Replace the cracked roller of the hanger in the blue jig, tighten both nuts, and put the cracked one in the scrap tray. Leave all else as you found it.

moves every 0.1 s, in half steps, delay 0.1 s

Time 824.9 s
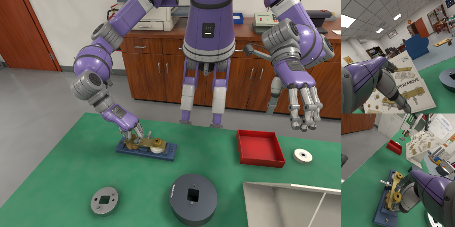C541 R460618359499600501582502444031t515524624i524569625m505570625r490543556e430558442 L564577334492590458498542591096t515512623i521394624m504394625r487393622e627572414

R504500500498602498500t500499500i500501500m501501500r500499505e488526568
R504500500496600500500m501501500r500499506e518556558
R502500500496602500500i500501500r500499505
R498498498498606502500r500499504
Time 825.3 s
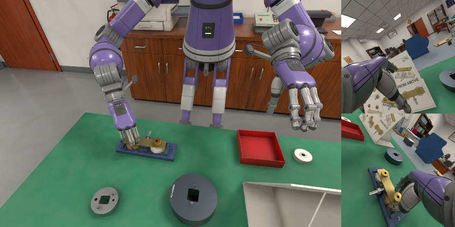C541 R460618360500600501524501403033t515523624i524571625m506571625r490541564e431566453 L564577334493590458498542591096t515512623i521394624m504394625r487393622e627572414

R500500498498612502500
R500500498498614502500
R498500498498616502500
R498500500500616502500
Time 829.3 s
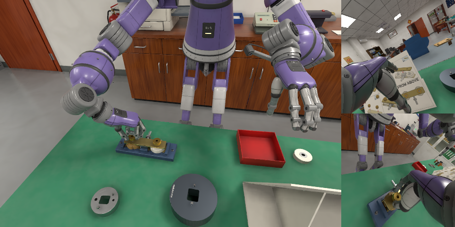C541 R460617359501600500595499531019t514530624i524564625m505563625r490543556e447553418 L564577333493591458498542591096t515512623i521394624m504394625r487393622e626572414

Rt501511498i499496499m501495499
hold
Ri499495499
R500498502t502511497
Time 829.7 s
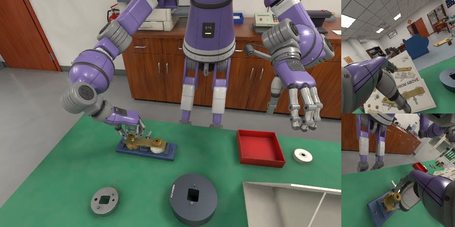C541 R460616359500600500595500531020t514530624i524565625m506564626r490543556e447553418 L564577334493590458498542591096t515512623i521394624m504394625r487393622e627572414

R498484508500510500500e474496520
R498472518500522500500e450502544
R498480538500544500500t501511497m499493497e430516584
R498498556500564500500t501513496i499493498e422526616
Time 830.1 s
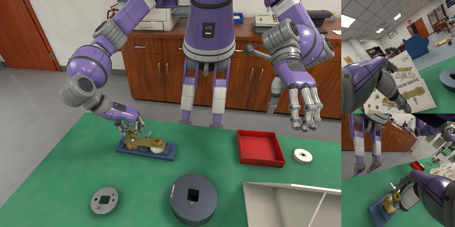C541 R460613363499600500599501515020t514530624i524565625m506564626r490543556e438554427 L564578334492591458498542591096t515512623i521394624m504394625r487393622e627572415

R498504564500576500500t502515496i498492498m500492497e424516634
R500508568500580498500m500492497e432502636
R500514566498580498500
R500526562498574498500t501515495
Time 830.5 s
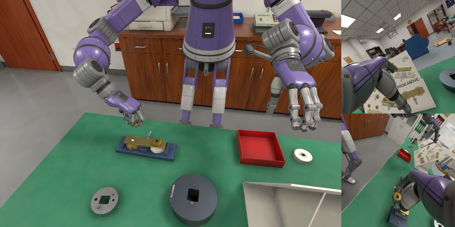C541 R460615377499600500592501460019t515530624i523565625m506563625r490543556e423555454 L564577334492590458498542591096t515512623i521394624m504394625r487393622e627572414

R500550542498550498500
R500570518500522498500
R500570504t501513497i499493498m500493498
R500552500t501511497i499494498m500494498
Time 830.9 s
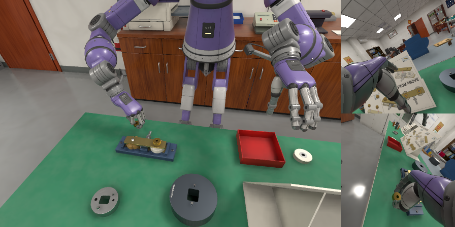C541 R460627382500600501580500440019t514530624i523565625m506563625r490543556e423557463 L564577334493591458498542591096t515512623i521394624m504394625r487393622e627572414

R500526500498500500500t501513497i499493498m500493497
Rt501511497i499495498m500495497
Rm500495498
R500502500
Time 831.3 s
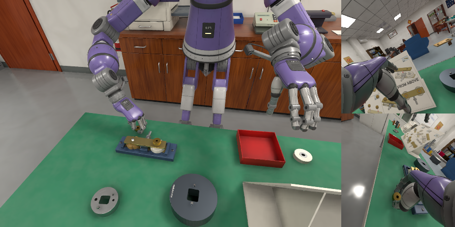C541 R460630382500600500580500440020t514529624i523565625m506563625r490543556e424559463 L564577334493590458498542591096t515512623i521394624m504394625r487393622e627572414

hold
hold
Rt500505498i500497499m500497499
R500500500t500499500i500499500m500499500
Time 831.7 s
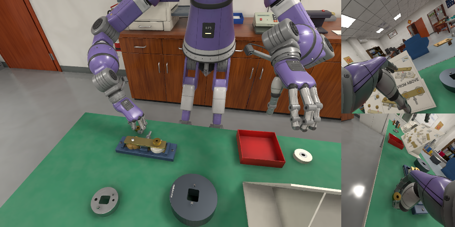C541 R460630382500600500580500440020t514529624i523565625m506563625r490543556e424559463 L564577334493590458498542591096t515512623i521394624m504394625r487393622e627572414

Ri500501500m500501500
Rt500499500i500502500m500502500
Rt500499500i500503500m500503500
Rt500498500i500503500m500503500
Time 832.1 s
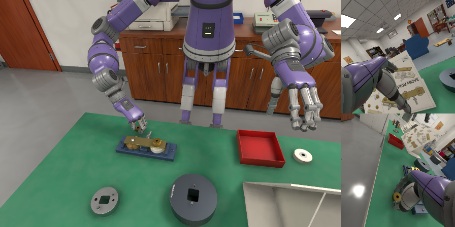C541 R460630382500600500580500440024t514527624i524567625m506565625r490543556e424559463 L564577334493591458498542591096t515512623i521394624m504394625r487393622e627572414

Rt500494500i500506500m500507500r500499504
Rt501494500i500504500r500498506
Rr500498507
Rr500499505
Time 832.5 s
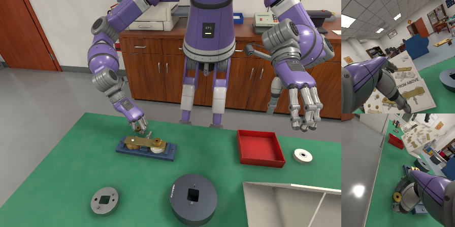C541 R460630382500600500580500440036t515521624i524572625m506572625r490541562e424559463 L564577334493590458498542591096t515512623i521394624m504394625r487393622e627572414

Rr500499504
R500498500
R500484500r500500501
R500458500i500501500
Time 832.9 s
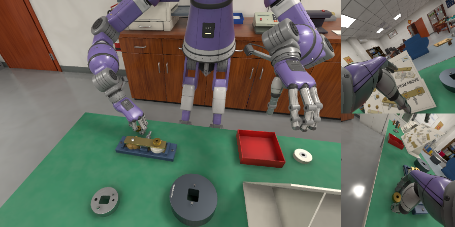C541 R460629382500600500580500440037t515521624i524572625m506572625r490540566e424558463 L564577334493591458498542591096t515512623i521394624m504394625r487393622e627572414

R504436494500504500500
R512426486500512500500
R528434466500528500500
R548456440500548500500
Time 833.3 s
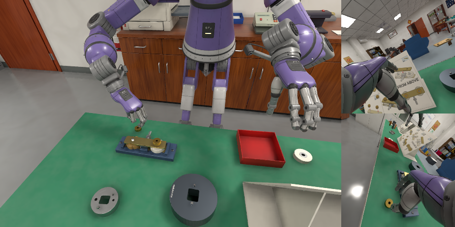C541 R463615379500600500573500432037t515521624i524573625m506572625r490540566e421554462 L564577334493590458498542591096t515512623i521394624m504394625r487393622e627572414

R562476422500562500500
R570484412500570500500
R568488414498572500500
R560494424498570500500
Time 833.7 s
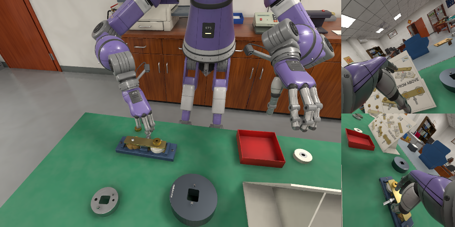C541 R476611362500600501534501406037t515521624i524573625m506572625r490540566e431564450 L564577334493591458498542591096t515512623i521394624m504394625r487393622e626572414

R544504446498562500500
R524516470498552500500
R508526490498544502500
R502530500500540502500
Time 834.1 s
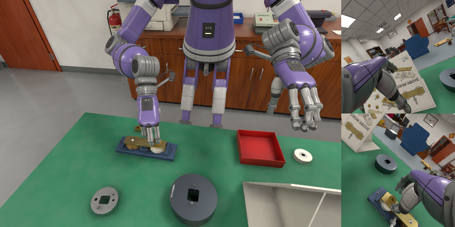C541 R482614354500600500496500400037t515521624i524573625m506572625r490540566e443573443 L564577334493591458498542591096t515512623i521394624m504394625r487393622e626572414

R500528502500536500500
R500526502500534500500e526518498
R500520500500548502500e538520490
R500510500500572502500e562528478
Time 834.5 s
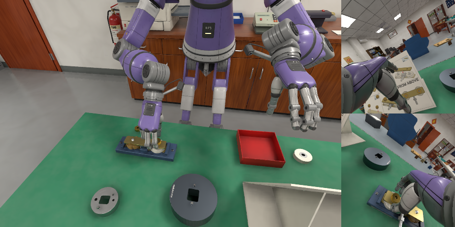C541 R482619354500600500467500406037t515521624i524573625m506572625r490540566e450577442 L564577334493590458498542591096t515512623i521394624m504394625r487393622e627572414

R502504500500590500500e582530466
R502500500500598500500
R502498500500598502500
R502500500500598502500
